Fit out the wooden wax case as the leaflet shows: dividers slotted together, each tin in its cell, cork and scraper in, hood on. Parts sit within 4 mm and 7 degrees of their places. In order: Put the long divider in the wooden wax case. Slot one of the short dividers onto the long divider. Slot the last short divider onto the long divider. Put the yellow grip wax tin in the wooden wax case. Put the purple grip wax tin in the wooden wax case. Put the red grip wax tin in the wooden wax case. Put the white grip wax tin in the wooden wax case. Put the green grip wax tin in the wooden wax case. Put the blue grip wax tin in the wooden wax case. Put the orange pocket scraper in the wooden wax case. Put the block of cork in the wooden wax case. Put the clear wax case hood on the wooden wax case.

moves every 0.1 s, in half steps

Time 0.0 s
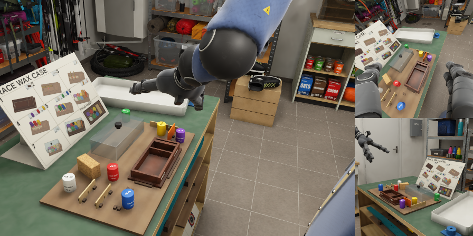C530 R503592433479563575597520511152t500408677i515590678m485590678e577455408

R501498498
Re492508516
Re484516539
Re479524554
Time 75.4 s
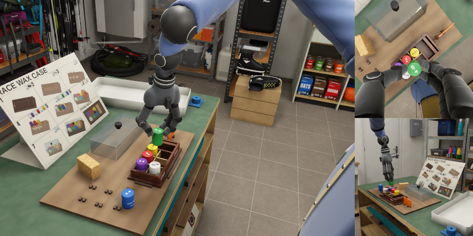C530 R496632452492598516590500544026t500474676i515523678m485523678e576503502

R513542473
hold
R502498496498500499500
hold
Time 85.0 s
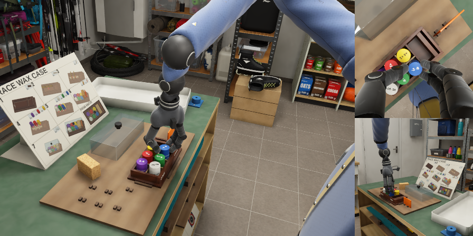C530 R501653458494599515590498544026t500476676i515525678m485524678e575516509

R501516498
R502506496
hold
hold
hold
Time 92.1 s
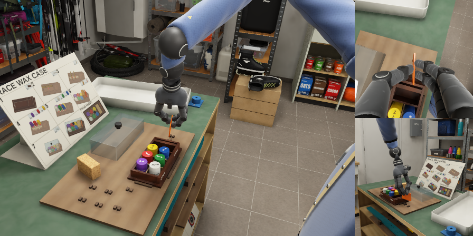C530 R506647493503594535600500493000t500489676i515510678m485510678e582508509

R499486484500466500500
R500488482500466500500e520488505
R501488485501464498500
R499490484501464498500
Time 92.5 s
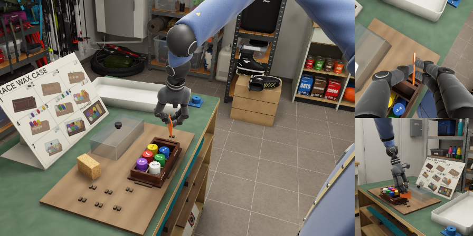C530 R506645490494594534598499519000t500489676i515510678m485510678e586505509

R499492484500464500500
R499492484500464500500
R501492485501466498500
R499494484501466498500e526520524
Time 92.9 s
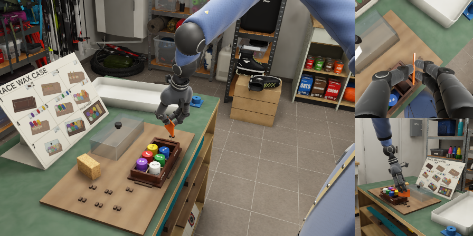C530 R505644487487594532590498543000t500489676i515510678m485510678e590504511

R497496483500464500500e531538537
R498496486500464500500e532534535
R501496485501464498500
R499496484501466498500
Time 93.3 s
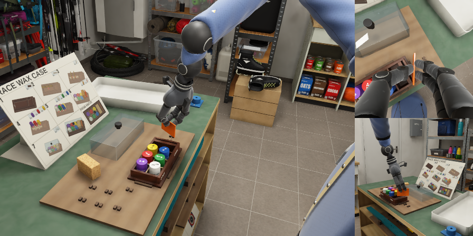C530 R505644485480594529578497563000t500489676i515510678m485510678e596509516

R497496483500466500500
R499496484500464500500
R501498485500464500500
R498500486500464500500e528514515
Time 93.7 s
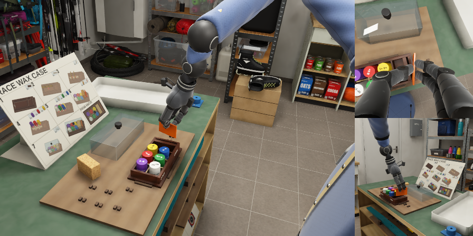C530 R504643481474594523557496582000t500489676i515510678m485510678e601511519

R498502486502466501500e524512514
R498504486502470501500
R499506488500474500500
R500504491500484500500
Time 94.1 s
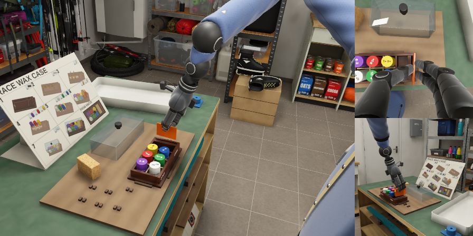C530 R504644479469594518539495592000t500489676i515510678m485510678e605512521

R502500496
hold
hold
R502508496501498498500
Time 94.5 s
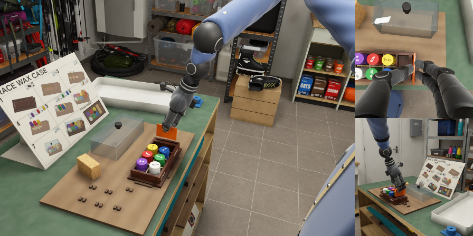C530 R504645479469594516535495594000t500489676i515510678m485510678e606513522

R501518498
R501522498
R499516497
hold
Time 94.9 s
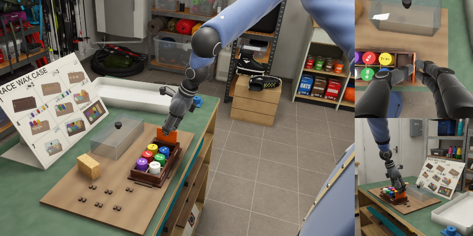C530 R504650479469594516534495594000t500489676i515510678m485510678e604516523

hold
hold
R501514498
R501530498
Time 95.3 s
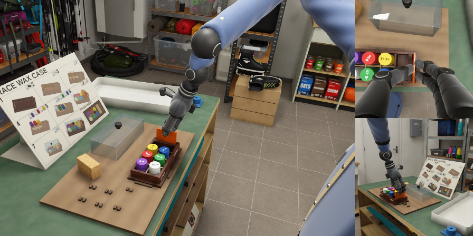C530 R504651479469594517534495594000t500489676i515510678m485510678e603517523

R501532498
R499518497e500530513
Re504524511
R502500496
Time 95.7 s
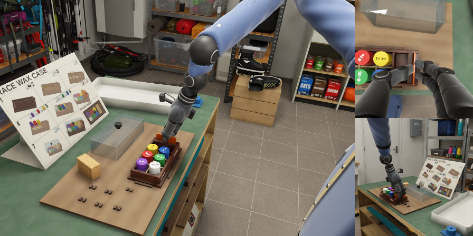C530 R504656479469594516534494594000t500489676i515510678m485510678e602521525

hold
hold
R501498498t500506497i500494498m500495498
Rt500499500i500499500m500499500
Rt500499500i500502500m500502500
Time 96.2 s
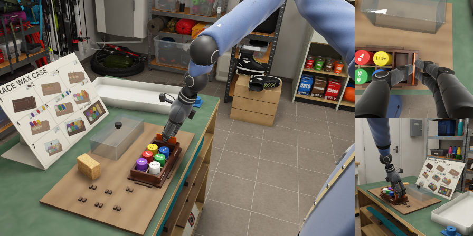C530 R504656479469594517534494594000t500488676i515511678m485510678e602522525

Rt500498500i500503500m500503500
Rt500497500i500504500m500505500
R499494497t500492500i500508500m500509501
R499476497t500484500i500515500m500520501
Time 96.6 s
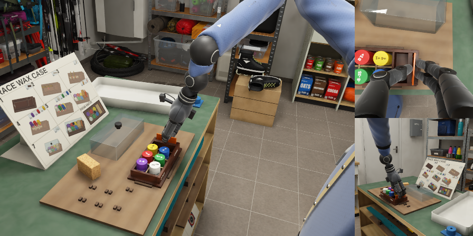C530 R504655479469594516534495594008t500484676i515515678m485515677e602521525

R498460495501500503500t500478500i500522500m500525500
R492458489503508512500t500475500i500525500m500525500
R484470483505518522500m500516500
R473480478504526524500
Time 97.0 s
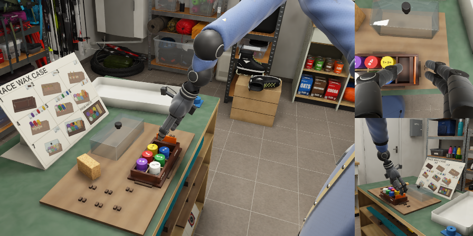C530 R502648477463591520540496592061t500458677i515540678m485541678e603518524

R465484475501530522500
R463488471498532519500e447492477
R464490472494532517500e444492474
R462490473493532514500
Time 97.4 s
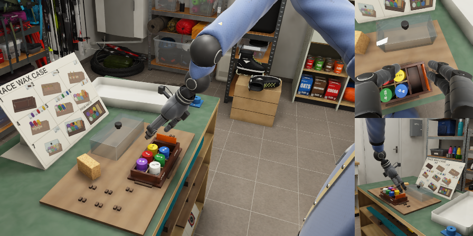C530 R494646473456585528560505580067t500455677i515544678m485544678e592516518

R462492473491532514500
R460492472490534513500
R460492472488534512500
R460494472486532511500
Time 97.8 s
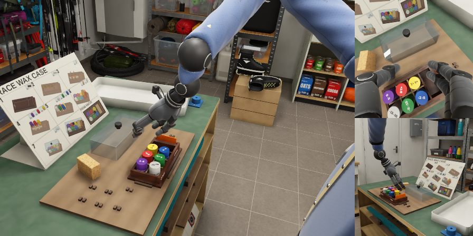C530 R487645468455584532575515565067t500455677i515544678m485544678e580516512

R460494472484532510500
R458494471482532509500e465508481
R458496471481530507500e466508482
R458496471481530507500
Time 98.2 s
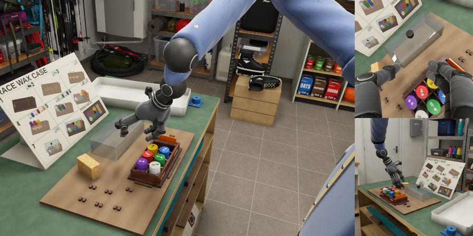C530 R477644462458585531587529540067t500455677i515544678m485544678e572517507

R460494472480530506500
R459496474479532503500
R459496474479530501500
R457498473479530501500
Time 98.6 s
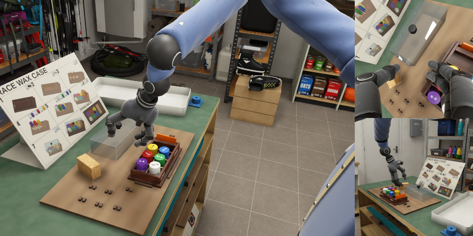C530 R468644457462588527593535514067t500455677i515544678m485544678e565520504

R459498474479530501500
R459498474480530500500
R461500475478530499500e471522486
R459500474479530497500
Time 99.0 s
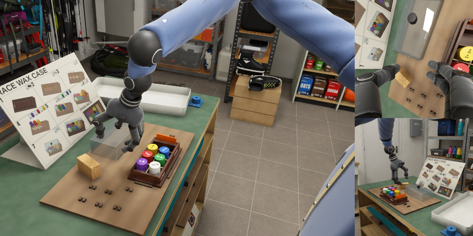C530 R461644453468592522593535491067t500455677i515544678m485544678e559524501

R461500475480530495500
R461502475481530493500
R461502475481530493500
R461504475483530490500
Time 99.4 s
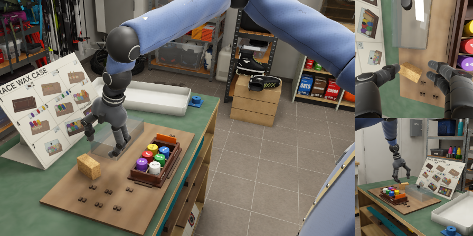C530 R452645448476596515590528466067t500455677i515544678m485544678e552529497

R462504478482530487500
R463508476483530485500e454512456
R467510480486528482500e454498447
R473512483488522479500e451504444
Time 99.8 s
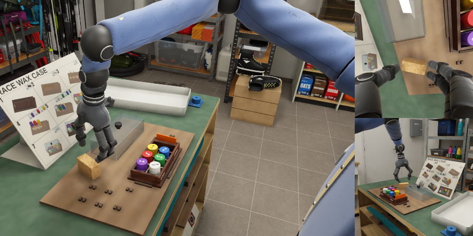C530 R444648443490599506580511442067t500455677i515544678m485544678e543531488

R477514487490516480500e456510448
R488510492494510488500e470508466
Re488504488
R503496499500500500500
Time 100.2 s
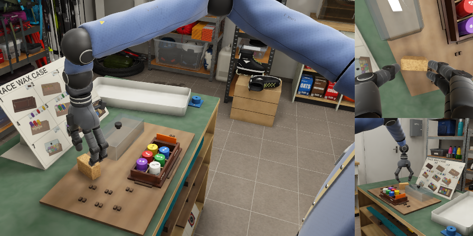C530 R441650441500600501576501435067t500454677i515544678m485544678e537532482

hold
hold
hold
hold
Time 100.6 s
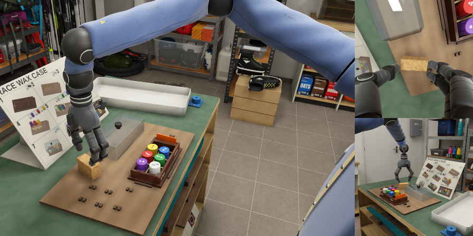C530 R441650441500600501576500435067t500454677i515544678m485544678e537532482

R500504496t500492500i500508500m500509500
R500510496t500488500i500512500m500512500
R500520496
R499526497501500503500
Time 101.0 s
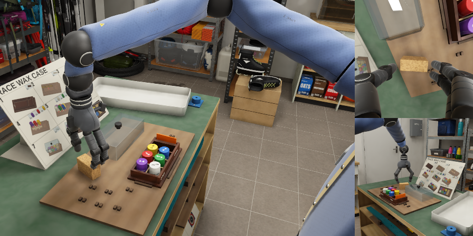C530 R441652441500600501576500435087t500445677i515554678m485554678e537534482

R498526495
R498520495
R498510495500500500500
hold
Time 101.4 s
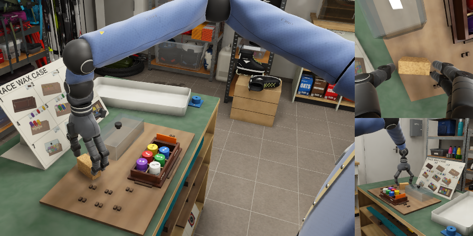C530 R440657441499600501576501435090t500443677i515556678m485555678e536537482

hold
hold
R503496499t500505500i500495500m500495500
R504496502
Rt500505500i500495500m500495500
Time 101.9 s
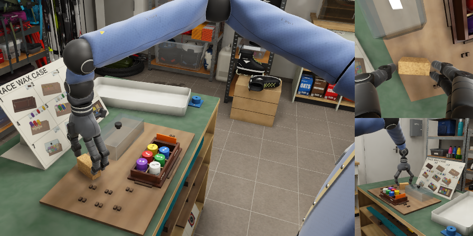C530 R441657441499600501576501435086t500445677i515554678m485554678e536536482

R503498499t500505500i500495500m500495500
Rt500505500i500495500m500495500
Rt500505500i500495500m500495500
Rt500502500i500499500m500499500
R501494498t500507499i500495499m500495499
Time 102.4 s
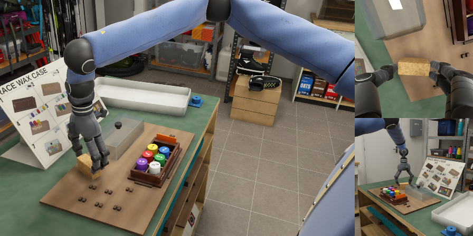C530 R441657441499600501576501435077t500449677i515549678m485549678e536536483

R501476498t500513498i500491499m500491499
R504456500t500515498i500489499m500489499
R524436509500496500500t500515498i500488499m500488499
R550430521501492498500t500515498e543450527
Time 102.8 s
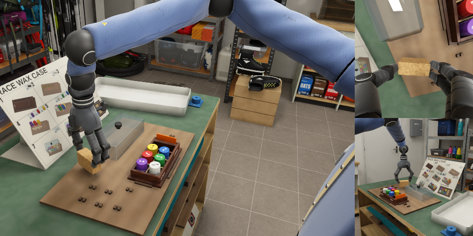C530 R443649442499600501577501436075t500451676i515548678m485548678e539532484

R571438533501488498500m500488499e557452543
R580454538500486500500e566464553
R586466543498484499500e572470558
R588474544499484497500
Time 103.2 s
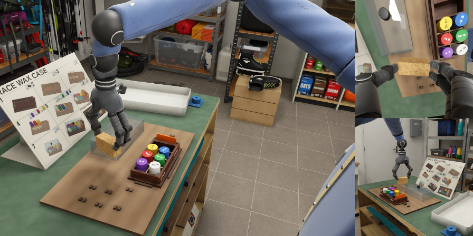C530 R457640449498600501582502443075t500451676i515548678m485548678e554522495

R589480542499484497500
R590486543501484498500
R592490544501484498500
R592494544499484497500
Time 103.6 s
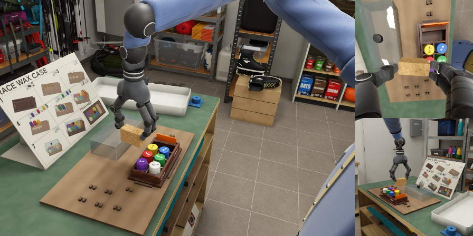C530 R478636460498600501589502454075t500451676i515548678m485548678e571518507

R590498543499482497500e580494546
R586502543501484498500e576494540
R576510536501486498500e564504537
R561518526501490498500e549514532
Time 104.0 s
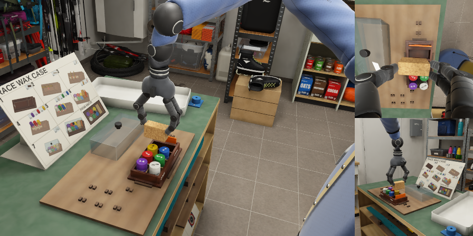C530 R494637468498600501593502464075t500451676i515548678m485548678e588517517

R533514514501494498500e525514518
Re506506505
hold
hold
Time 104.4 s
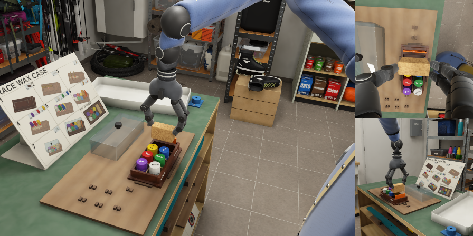C530 R500639471499600501595501467075t500451676i515548678m485548678e591518519

R502516496501500498500
R500534496501498498500
R500538496
R499532497
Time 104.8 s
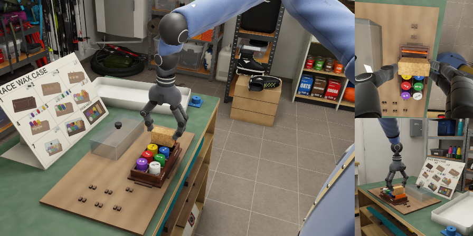C530 R500645471500600501595500468075t500451676i515548678m485548678e589521519

R499524497500500500500
R502522496
R502526496
R501528498e492518503
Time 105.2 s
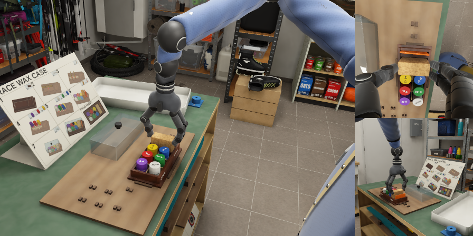C530 R500651471500600501595500468075t500451676i515548678m485548678e587525520

R499524497
R499516497
R502508496
hold
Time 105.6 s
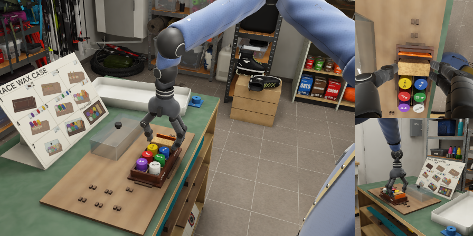C530 R500655471500600501595500468075t500451676i515548678m485548678e586527520

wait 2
R501498498t500508500i500494500m500494500
R501496498t500499500i500499500m500499500
Rt500498500i500501500m500501500
Rt500498500i500503500m500503500
Rt500497500i500504500m500504500
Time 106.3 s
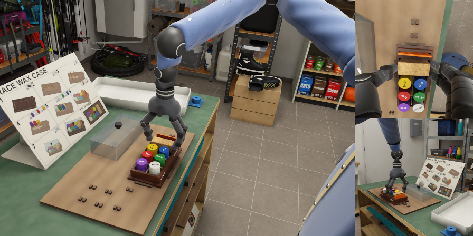C530 R500655471500600501595500468080t500448676i515550678m485550678e586527520

R500494496t500497500i500504500m500504500
R500484496t500497500
R501472498
R501468498
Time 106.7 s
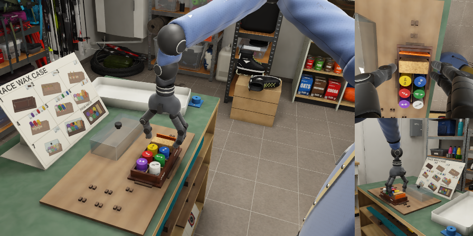C530 R500652471500600501595500468085t500445676i515553678m485553678e587526520

R499468497
R499480497
hold
hold
hold
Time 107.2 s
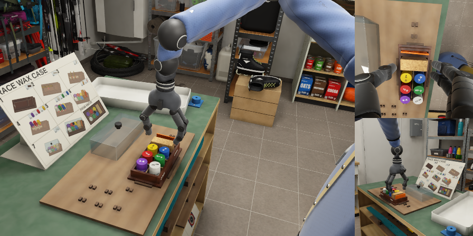C530 R500648471500600501595500468086t500445676i515553678m485553678e588524520

R496484498505498509500t500505500i500496500m500496500
R491474500509494518500t500512500i500488500m500488500
R480472504513488524500t500512500m500488500e525482503
R471478506517484526500t500512500i500488500m500488500
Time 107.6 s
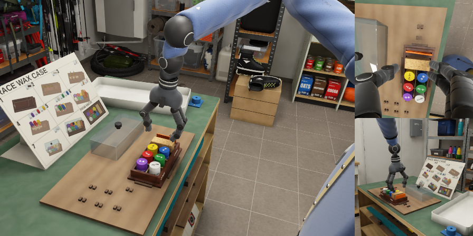C530 R498645472490599506596512473068t500454676i515545678m485545678e591521520

R462480511519480525500t500512500i500488500m500488500
R456482514519476520500t500512500i500488500m500488500
R449484518519474516500t500511500i500488500m500488500
R443486517518472513500t500505499i500496499m500496499
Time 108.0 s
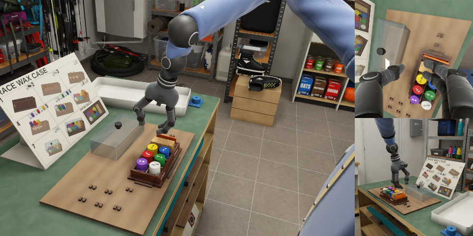C530 R488641475474595516596528491041t500468677i515531678m485531678e591519519

R438488519519470507500t500502500i500497500m500497500
R434488522517468501500t500504499i500497499m500497499e470494484
R432490521513468495500t500511497i500491498m500491498
R434492522510468489500t500502500i500498500m500498500
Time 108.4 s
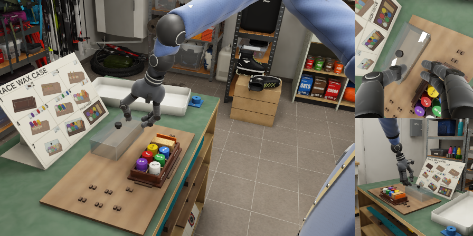C530 R474640480469593520594528516030t500474675i515526677m485526677e585517515

R439496522506470483500t500507498i500494499m500494499
R442496519501474478500t500495502i500503501m500503501
R448500515499476475500
R456502514495478473500
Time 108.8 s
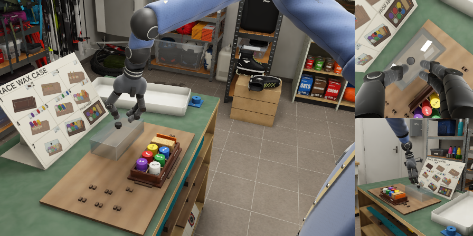C530 R463639485478596516593515534026t500476675i515524677m485524677e573517508

R466506511492484474500
R478508505492490479500
R489506499495496487500
R498500499
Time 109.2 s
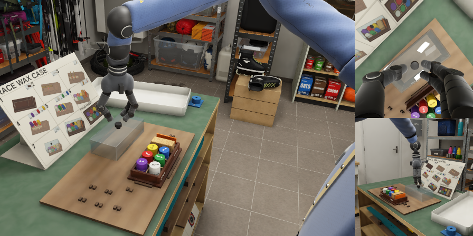C530 R457642487494599509590501543032t500472676i515526678m485526678e563519502

Re494500495
hold
hold
hold
